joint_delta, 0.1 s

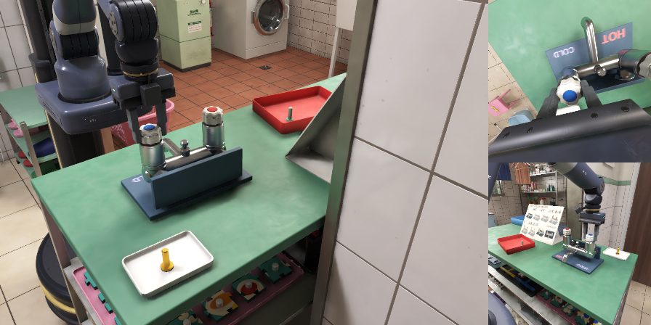R joints 5 42 68 0 70 -2, 587 -46 157, 0 1 -100, 5 100 1, 45. Torso joints 525. Base. Camera 1280 -358 552, -66 53 -54, 63 78 1

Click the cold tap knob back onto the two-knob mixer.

R501497499500503500517 B500500500
